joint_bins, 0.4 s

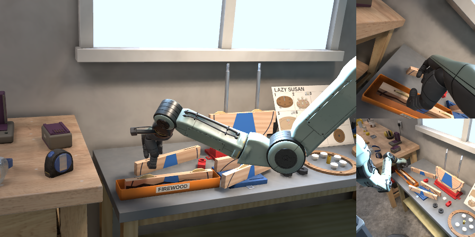R joints -36 27 80 -36 -84 57, 670 290 97, 9 -4 -99, 91 -41 10, 24, tips 22 26 129, 23 86 131, 8 53 90, -13 48 80. Torso joints 598. Base. Camera -282 992 638, 72 -62 -31, -64 -77 6

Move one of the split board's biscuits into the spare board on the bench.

122 127 127 128 123 137 20 127 132 128 128 121 128 128 128 128 128 128 128 128 128 128 128
